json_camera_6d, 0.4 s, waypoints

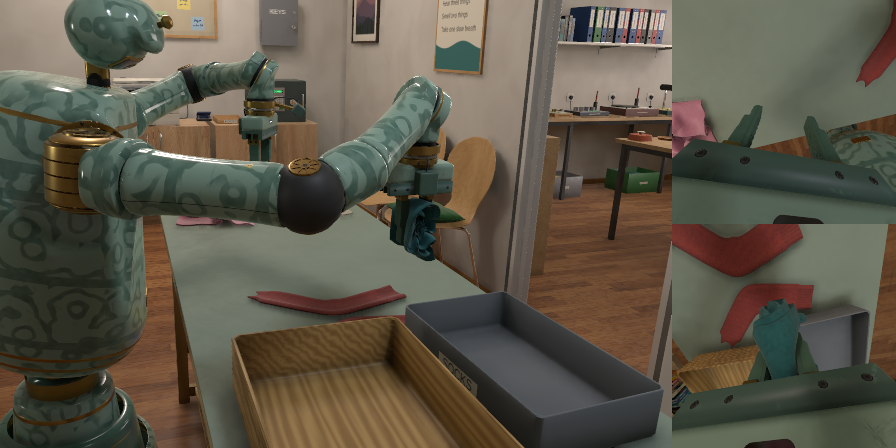R 124 18 989, -3 96 29, 94 -7 34, 25. L -168 -123 1349, -2 96 28, -20 27 -94, 60. Base. Camera 469, 2 -96 -28
{"right": {"position": [0.124, 0.018, 0.989], "rotation": [-0.342, -0.283, 0.896, 0.939, -0.070, 0.337], "gripper": 0.025}, "left": {"position": [-0.168, -0.123, 1.349], "rotation": [0.979, 0.075, -0.190, -0.203, 0.272, -0.941], "gripper": 0.060}, "base": [0.000, 0.000, 0.000]}

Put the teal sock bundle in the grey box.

{"right": {"position": [0.124, 0.017, 0.988], "rotation": [-0.342, -0.284, 0.896, 0.939, -0.070, 0.336], "gripper": 0.024}, "left": {"position": [-0.168, -0.123, 1.349], "rotation": [0.979, 0.075, -0.190, -0.203, 0.272, -0.941], "gripper": 0.060}, "base": [0.000, -0.014, 0.000]}
